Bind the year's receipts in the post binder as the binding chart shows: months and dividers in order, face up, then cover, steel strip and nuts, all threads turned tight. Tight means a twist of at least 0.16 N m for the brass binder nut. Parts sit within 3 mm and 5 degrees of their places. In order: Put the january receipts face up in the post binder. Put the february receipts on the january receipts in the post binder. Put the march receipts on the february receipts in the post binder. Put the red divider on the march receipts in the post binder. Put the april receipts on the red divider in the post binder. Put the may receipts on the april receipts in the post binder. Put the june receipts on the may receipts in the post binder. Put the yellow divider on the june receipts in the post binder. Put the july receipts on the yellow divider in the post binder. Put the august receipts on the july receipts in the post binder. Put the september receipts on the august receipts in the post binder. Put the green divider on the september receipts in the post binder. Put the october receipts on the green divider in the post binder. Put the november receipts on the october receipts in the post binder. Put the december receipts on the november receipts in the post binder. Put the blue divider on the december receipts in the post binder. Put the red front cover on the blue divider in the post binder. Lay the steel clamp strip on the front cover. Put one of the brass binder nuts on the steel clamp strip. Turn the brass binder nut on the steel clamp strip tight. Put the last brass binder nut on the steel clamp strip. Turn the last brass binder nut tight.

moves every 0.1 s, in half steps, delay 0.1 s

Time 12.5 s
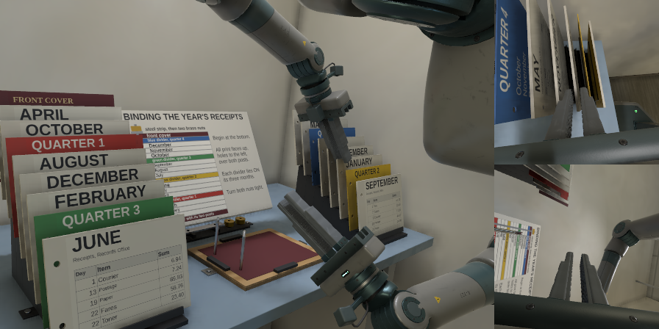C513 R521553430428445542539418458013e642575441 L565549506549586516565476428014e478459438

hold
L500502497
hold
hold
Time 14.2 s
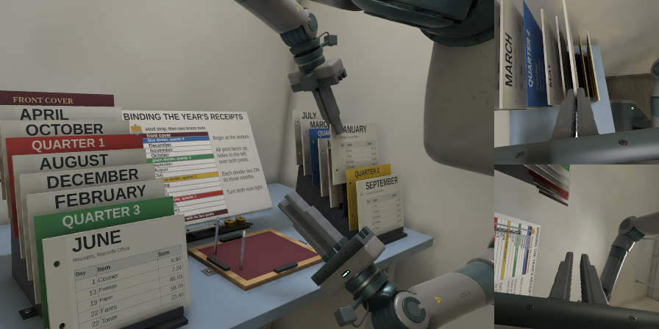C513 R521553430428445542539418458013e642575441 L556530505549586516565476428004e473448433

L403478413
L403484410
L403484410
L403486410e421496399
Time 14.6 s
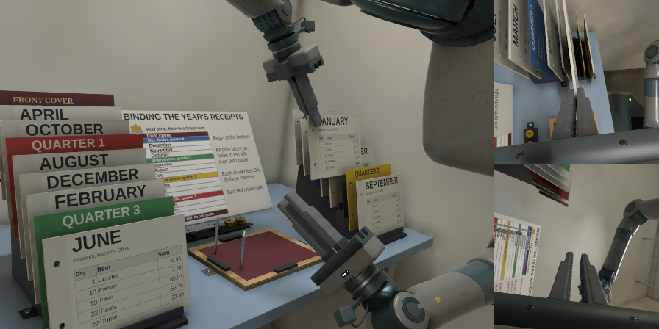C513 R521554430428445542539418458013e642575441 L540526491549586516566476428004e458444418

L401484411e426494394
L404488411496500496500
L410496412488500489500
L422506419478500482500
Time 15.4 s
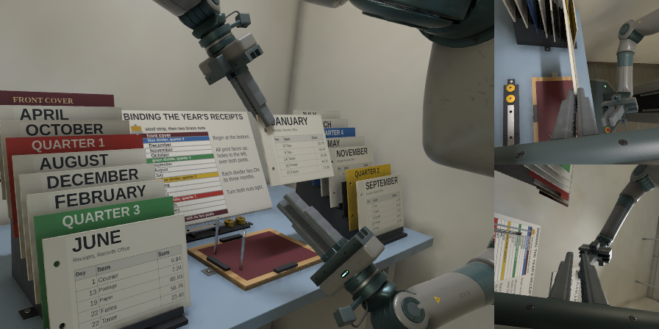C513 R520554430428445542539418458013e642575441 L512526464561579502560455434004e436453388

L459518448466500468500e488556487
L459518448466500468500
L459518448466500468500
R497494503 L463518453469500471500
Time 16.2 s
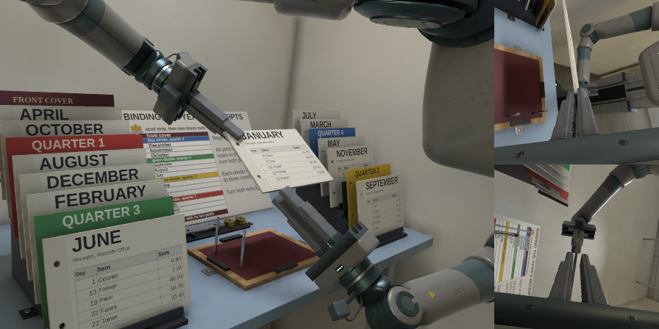C513 R518551431428445542539418458013e641575442 L498533449583552479539419457004e432471382

R476476516
R485484511
hold
R499496501
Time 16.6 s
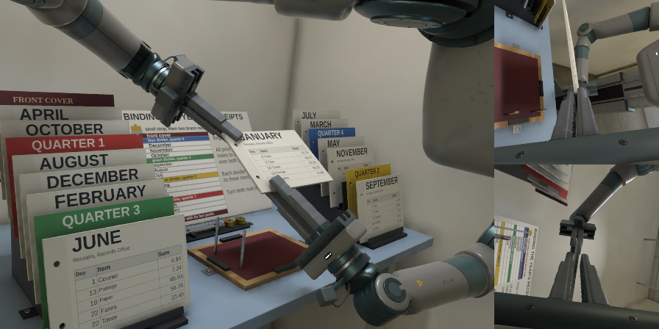C513 R513548434428445542539418458013e637575443 L498533448584551479539418457004e432472382

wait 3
R503498500
R504498502 L506496500
hold
hold
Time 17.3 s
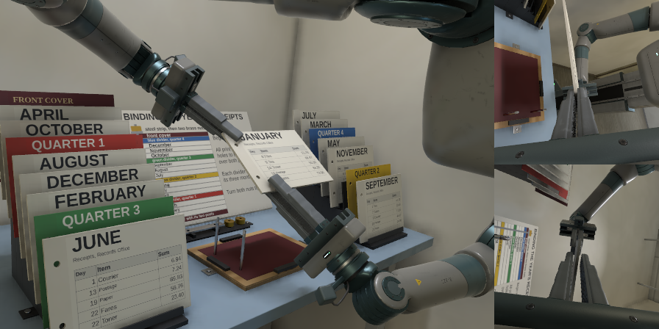C513 R513548434428445542539418458013e637575443 L498533449583551479539418457004e432472382

L504498502
hold
hold
hold
R504498499501500501487
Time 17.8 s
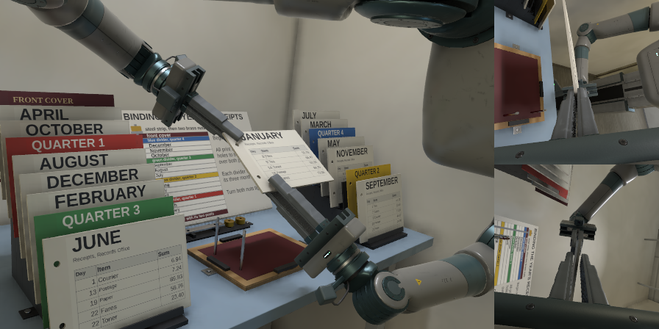C513 R513548434428445542539418458013e637575443 L498533449583551479539418457004e432472383

hold
hold
R503498500500500500500
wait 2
L503498497499500501510
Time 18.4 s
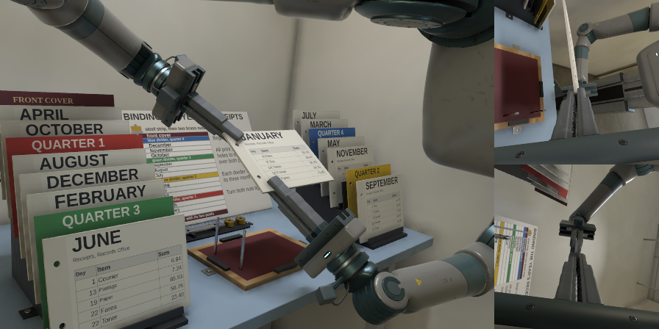C513 R513548434428444542539418458003e637575443 L498533449584551479539418457004e432472383

hold
hold
hold
L500494503
L485478522
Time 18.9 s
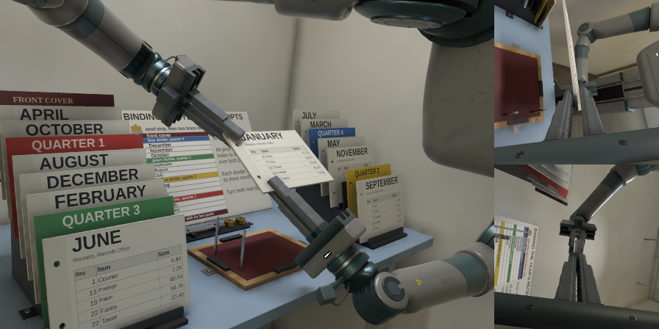C513 R513548434428445542539418458003e637575443 L498533449583551479539418458014e432472383

R501500499500500500500 L468460539
R500510500495500494500 L462456545501502501500
R498522504485500486500 L471466534504502504500
R495538507476500479500 L500488508511504515500e503472503
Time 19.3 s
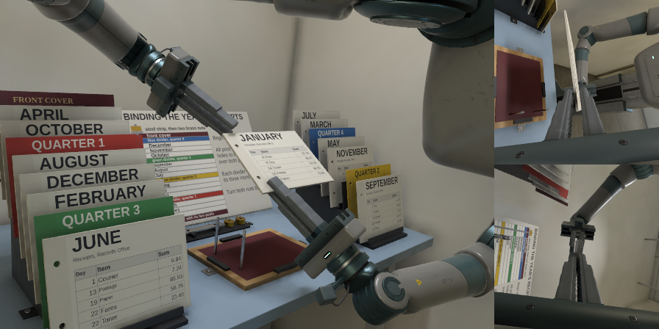C513 R513548434428445543538417459003e637575443 L494528454583551479539418458014e434471386

R494548508470500473500 L526508484517506525500e494462478
R494556508466500468500 L550522463522508531500e490456468
R495558507465500467500 L564532451524508532500
R495560507465500467500e522502467 L574536445525506534500
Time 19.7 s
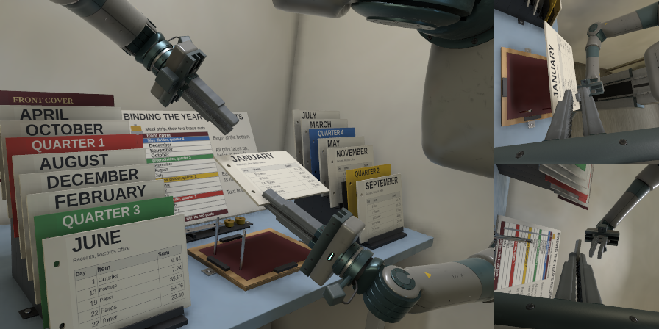C513 R512556436421464550525407473003e642576437 L496528453576562481547427450014e433465384

R497558508466500468500 L580538442525506534500
R497552505470500473500 L583538439525506534500
R498542504476500476500 L581536441522508531500
R499526501 L559524458516506521500
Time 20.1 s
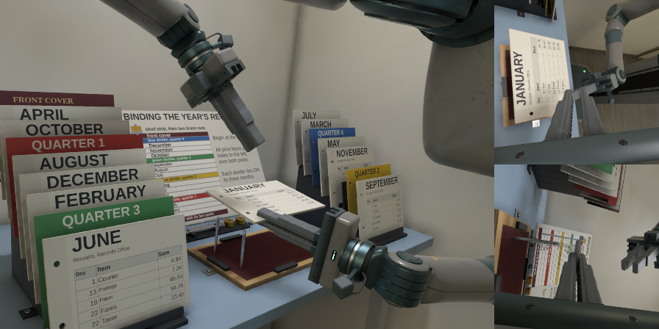C513 R511566437417491555507400493003e645577432 L508535444561578488558446439014e432458378

R501512501493500493500 L532510476
hold
hold
R501498499 L501498499500500500500
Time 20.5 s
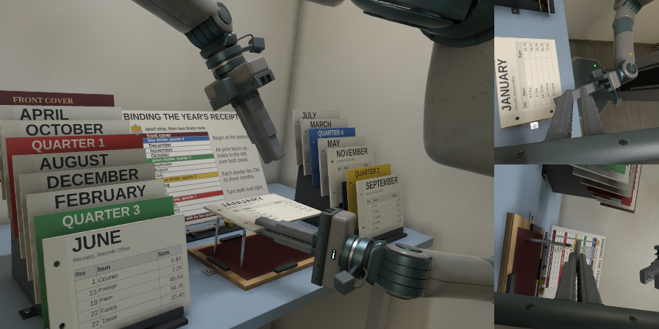C513 R510570437417500555500400500003e646577430 L516538438553584493561456434014e433454378

hold
R503498497
R503502497500502500500
R500506497 L490498492500500503500
R501506499 L468494483500500506500
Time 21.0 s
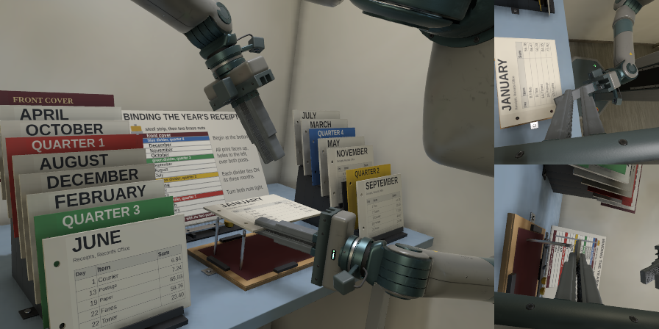C513 R510570437417500555500400500003e646577430 L515538438553584493560456434014e432454378

R501508499 L439490468501502510500e489484448
R501512499 L412484456504504513500e486482424
R501516499 L394484447503504516500e484484407
R501518499 L385484444503504516500e486490400
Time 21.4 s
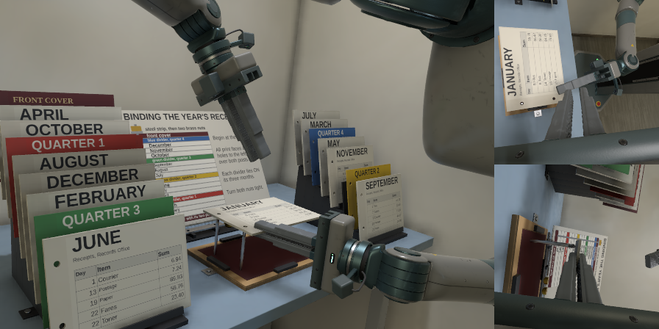C513 R510572437417500556500400501003e645577429 L506537434549587493562459433014e431452370

R501514499 L384488443501504516500e488496403
R503508500 L384488443501504516500e492500405
L384492443501504516500e495506408
L383494441501504516500e499508412
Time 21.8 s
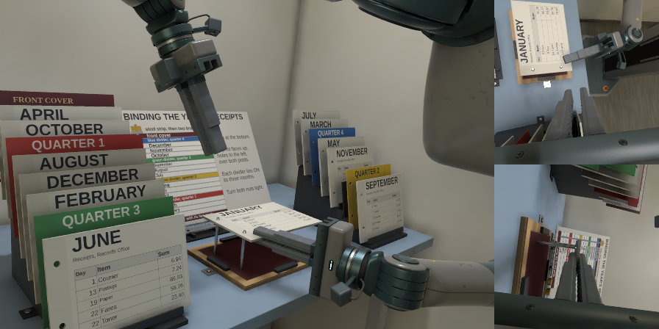C513 R510575437417500556500400501003e646577429 L486535424542591494564466431014e429451353

L383498441501504516500e500512414
L381502443501504516500e503514422
L392506446501502513500e505514434
L408508454499502511500
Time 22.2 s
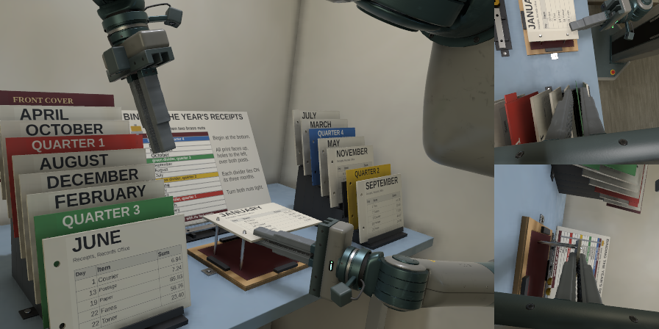C513 R510575437417500556500400501003e646577429 L466535415534594494565472429014e429453337

L432506467500502508500
hold
hold
L499500499
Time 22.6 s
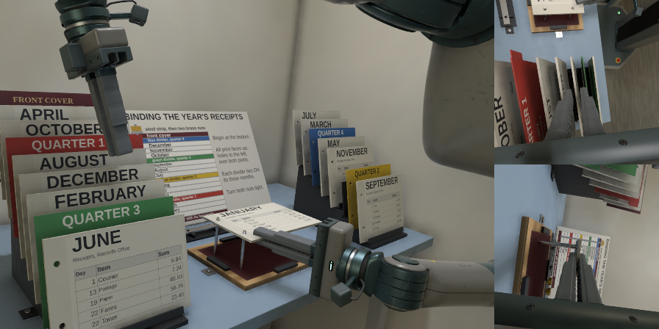C513 R510575437417501556500400500003e646577429 L453536408530595494565475428014e429455329

hold
hold
R501516499 L504512496
R501532499 L509528492
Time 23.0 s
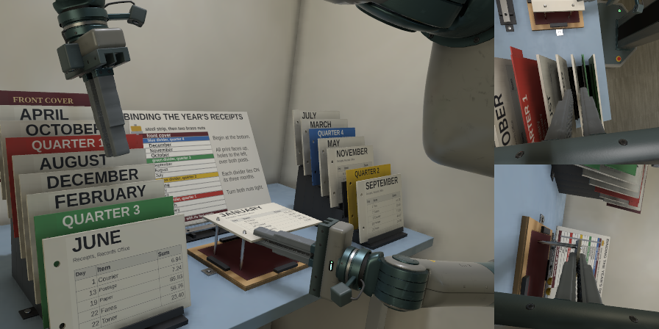C513 R510575437417500556500400501003e646577429 L452536408529595494565476428014e429456329

R501546499 L512544489
R503548500 L515552489
R503550500 L512554489
R503546500 L512550489
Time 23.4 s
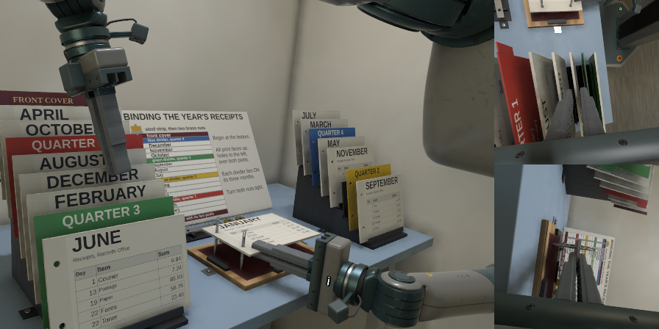C513 R510583437417500556500400500003e646577429 L454544407529595494565475428014e429458329

R503532500 L510542491
R503516500 L509532492
L507520496
hold
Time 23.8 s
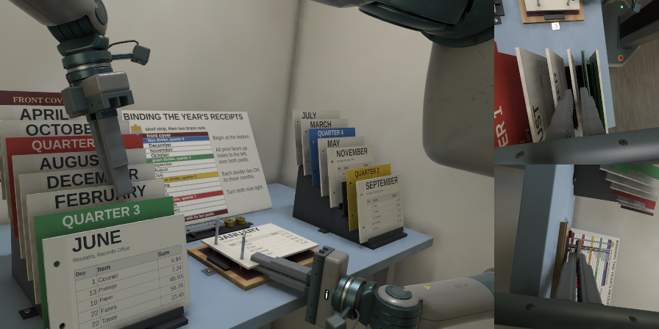C513 R510588437417500556500400500003e645577429 L455551405529595494565475428014e429461329

hold
hold
hold
R501498499500500500510 L501498499501500501486
hold
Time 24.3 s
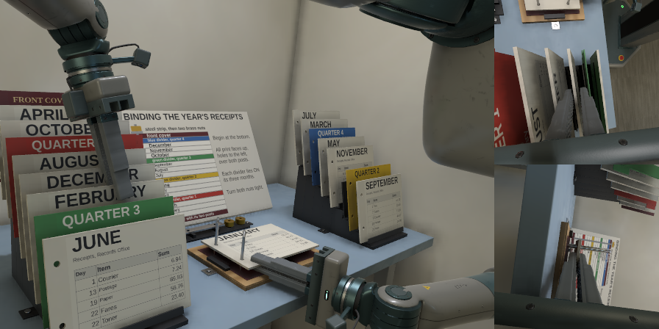C513 R510589437417501556500400501003e645577429 L455552405529595494565476428014e429462329

hold
hold
R509504498e501498507 L500488503
R519504494 L497472505
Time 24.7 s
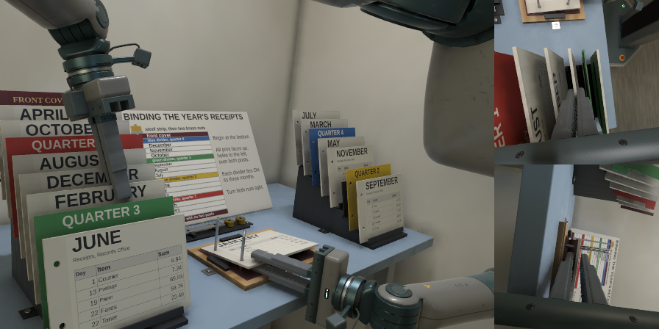C513 R510588437417501556500400500012e645577429 L455552405529596494565476428004e429462328

R530504489 L494442511
R540504485 L489410515
R540496485 L496392528
R542496487 L510390542
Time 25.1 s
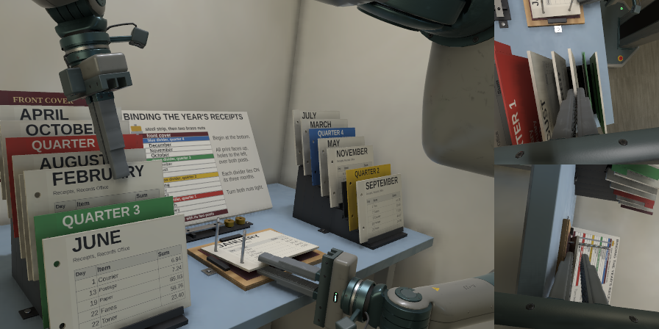C513 R515589436417501556499400501014e648577429 L453542407529596495565476428004e429459328

R533486489504500504500 L536410559
R522470491512500511500 L564440574e498456585
R510446493520500520500 L583466584e500458602
R506424492528500526500 L593478589e504460609
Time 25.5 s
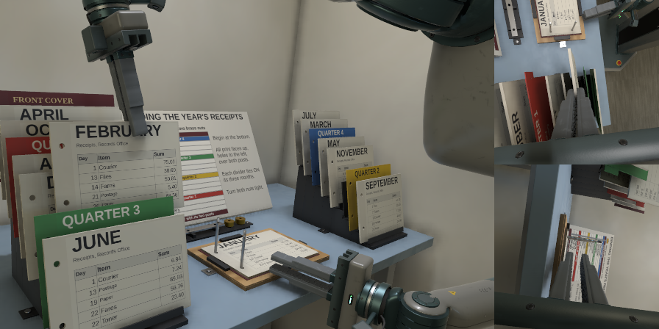C513 R520586434417496556503400497013e653576429 L460528417528596494565476428004e429453336

R505410488534500532500 L597482590e509464615
R506402486535500533500 L599484589e515468618
R505400485536498535500 L599484589e520470619
R506400486538498533500 L599484589e526474619
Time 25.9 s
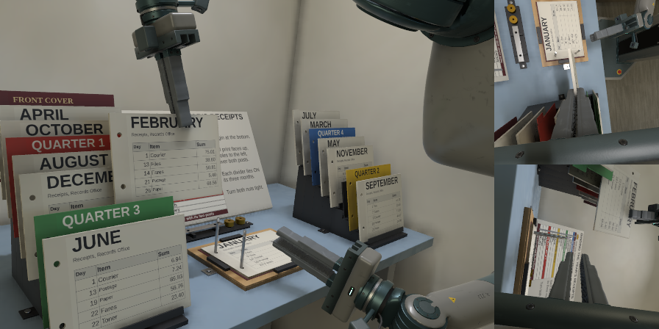C513 R520571432420471553520404478013e650576432 L476526433528596494565476428004e430446356

R506408486537500532500 L597488587496498496500e531484625
R508422488530500527500 L598496582489500488500e535498629
R506442489522500521500 L591504572481500482500
L578512557476500476500
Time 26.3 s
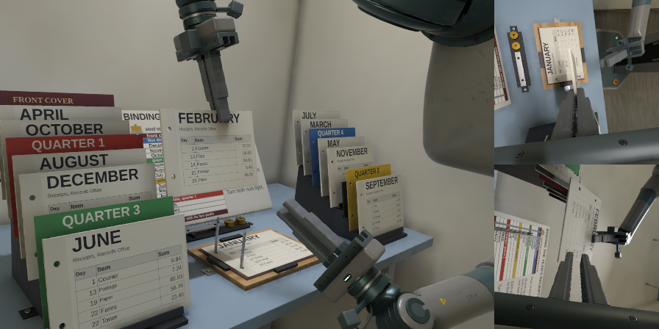C513 R521556430427449545536415461013e645576438 L492524448532594490565471429004e435442377

L567518545470498473500
L560520537468498470500
L559520536468500470500
L559518539469500469500
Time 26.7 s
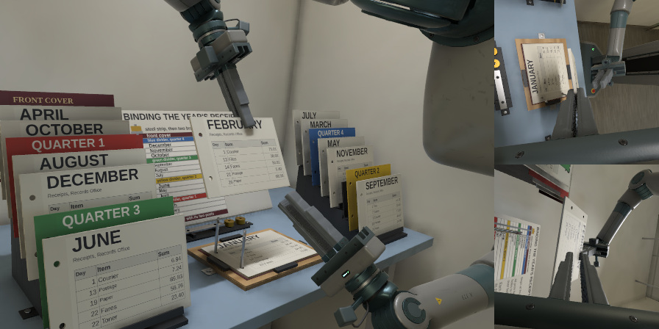C513 R521553429429444543539418458013e643575439 L503528456546585474558448437004e440449395

L559518539469500469500
L559518539466500468500e552574588
R497492503 L555516534469500471500
R485484508 L546514531473500476500
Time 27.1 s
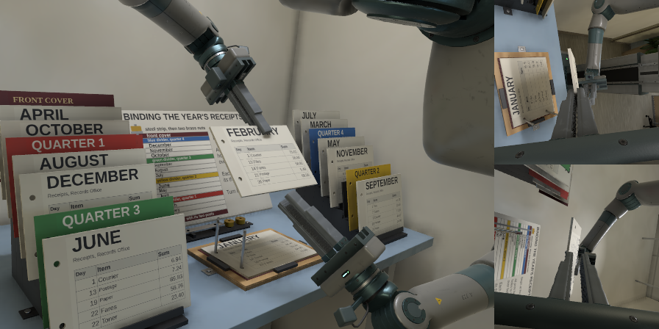C513 R521553430429444543539418458013e643575439 L512531463561568459546427449004e447462410

R475476514 L534510520482500483500
R468472518 L519504510489500491500
R469474517
R475478514
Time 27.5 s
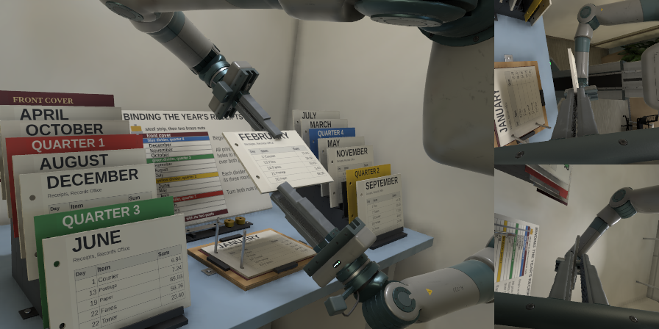C513 R517550432429444543539418458013e641575440 L518533466567557452539418457004e454470419

R484484509 L501498499
R491490505
hold
hold
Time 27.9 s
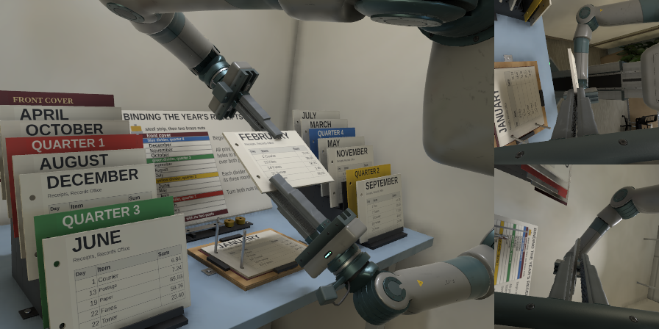C513 R514547434429444543539418458013e638575441 L518533467567557452539418458004e454470419

hold
hold
hold
L500498497
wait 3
R501498499500500500486
hold
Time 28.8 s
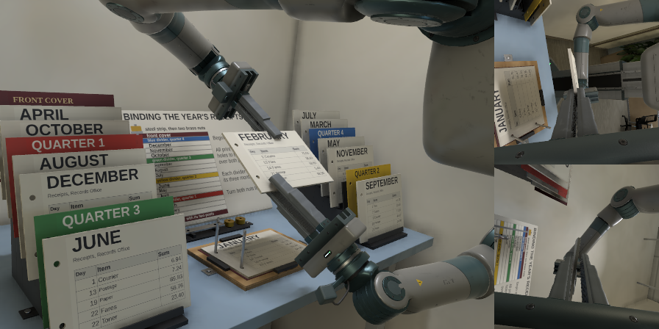C513 R513547434429444543539418458013e638575441 L517533466567557452539418458004e454471419

hold
hold
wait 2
L501498499500500500510
hold
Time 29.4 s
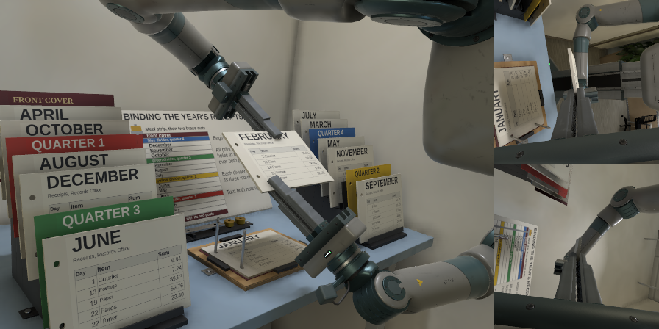C513 R513547434428445543539418458003e638575441 L517533466567556452539418458004e454471419

hold
hold
L491488508
L474468528
R500504500497500497500 L462456542503498500500
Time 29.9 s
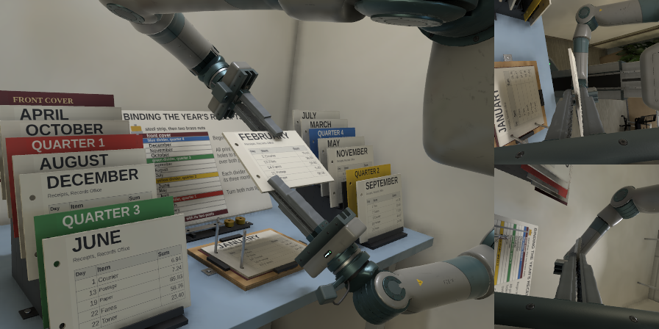C513 R513547434429445543539418458003e638575441 L517533467567556452539418458014e454471419

R499516501492500491500 L464458541504498502500
R497532505482500483500 L475478514511496506500
R495546507473500476500 L493500477522496513500
R493554507468500470500 L503518438532492517500e428452411
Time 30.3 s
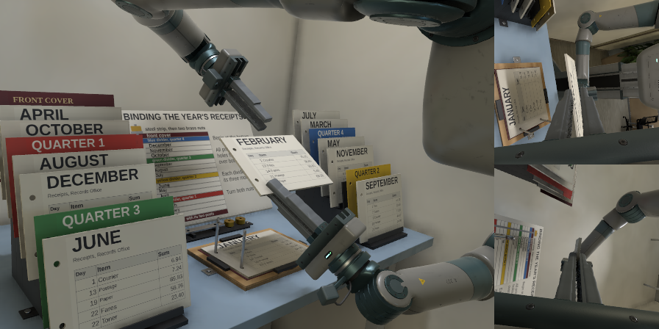C513 R513550435426450545535414462003e639576439 L511527473567558454540419457014e456468421

R491556505466500468500 L511528410537492520500
R493558507466500468500e524504467 L514534396539490519500
R493560507466500468500e519504470 L517538388539490519500
R495556507468498470500 L518538385537490518500
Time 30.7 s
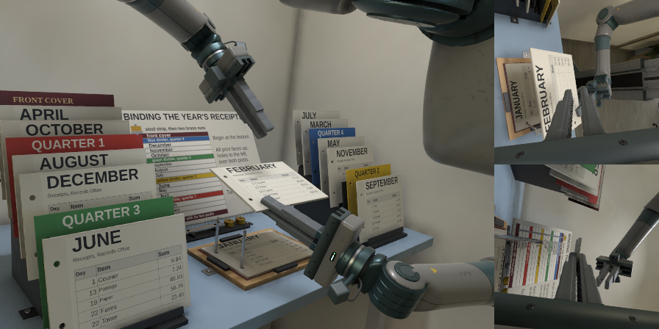C513 R511560436419474553518404480003e645576432 L512531461561573470550434444014e443460404

R497548505473500473500 L519538381534492517500
R499536501480500480500 L518528398529494514500
R500520500488500489500 L514516434518496508500
hold
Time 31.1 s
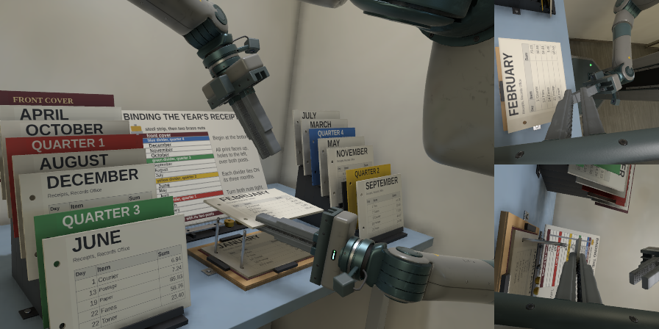C513 R510569437417497555502400497003e647577428 L515538441554584489560453435014e433455382

R501500501499500499500 L505502493
L504500499500500500500
hold
R503498497
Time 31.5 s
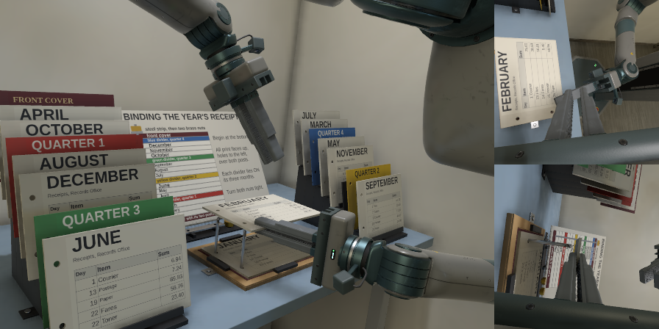C513 R510570438417500555500400500003e647577427 L515539438553585493561456434014e432455378

hold
hold
R503498500
L504498502
hold
